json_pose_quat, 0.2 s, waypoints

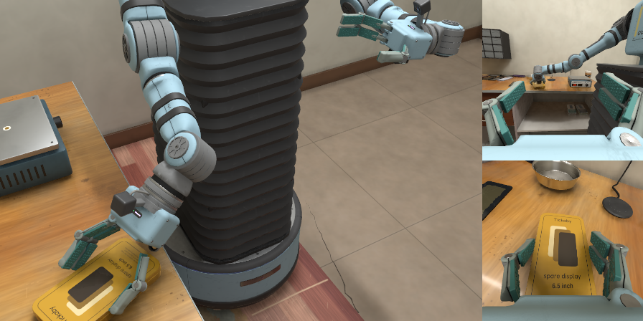R 549 -471 31, 22 -79 -57, -92 -35 14, 92. L 373 120 199, -6 -98 19, -100 7 5, 120. Camera 1048 -496 635, -68 36 -64, 47 88 0
{"right": {"position": [0.549, -0.471, 0.031], "rotation": [0.313, 0.747, -0.474, 0.344], "gripper": 0.092}, "left": {"position": [0.373, 0.120, 0.199], "rotation": [0.574, 0.447, -0.454, 0.514], "gripper": 0.120}}

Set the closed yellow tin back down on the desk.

{"right": {"position": [0.549, -0.471, 0.030], "rotation": [0.313, 0.747, -0.474, 0.345], "gripper": 0.120}}
